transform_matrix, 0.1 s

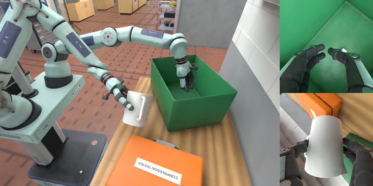R 638 -101 171, 79 -52 -31, 21 72 -66, 98, tips 0 -63 177, 15 57 178, -15 59 178. L 904 183 93, 37 -2 -93, -38 -92 -13, 7, tips 0 15 176, 15 -14 179, -15 -14 178. Camera 739 -551 627, -14 76 -63, 99 17 -1
right matrix: -0.570 0.212 0.794 0.638 -0.458 0.720 -0.521 -0.101 -0.682 -0.661 -0.313 0.171; gripper: 0.098; thumb: 0.000 -0.063 0.177; index: 0.015 0.057 0.178; middle: -0.015 0.059 0.178
left matrix: 0.849 -0.380 0.366 0.904 -0.402 -0.915 -0.018 0.183 0.342 -0.132 -0.930 0.093; gripper: 0.007; thumb: 0.000 0.015 0.176; index: 0.015 -0.014 0.179; middle: -0.015 -0.014 0.178

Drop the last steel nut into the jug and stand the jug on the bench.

right matrix: -0.570 0.212 0.794 0.638 -0.459 0.719 -0.522 -0.101 -0.682 -0.661 -0.312 0.171; gripper: 0.084; thumb: 0.000 -0.048 0.177; index: 0.015 0.046 0.178; middle: -0.015 0.047 0.178
left matrix: 0.819 -0.437 0.372 0.902 -0.456 -0.889 -0.040 0.178 0.348 -0.137 -0.927 0.092; gripper: 0.024; thumb: 0.000 0.025 0.177; index: 0.015 -0.024 0.178; middle: -0.015 -0.024 0.178
